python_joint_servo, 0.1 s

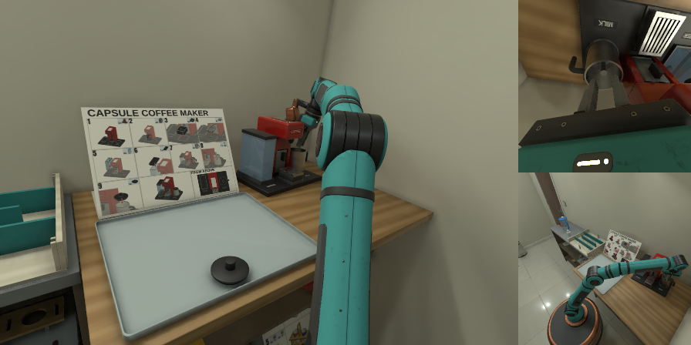R joints 50 28 59 14 88 -69, 676 -640 1002, 25 9 -96, -33 94 0, 25. Camera 28 239 1250, 66 -67 -34, -68 -73 9
arm.servo_j([0.868, 0.483, 1.028, 0.250, 1.534, -1.204])
arm.gripper.move(0.025)

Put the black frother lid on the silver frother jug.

arm.servo_j([0.904, 0.447, 1.002, 0.254, 1.608, -1.231])
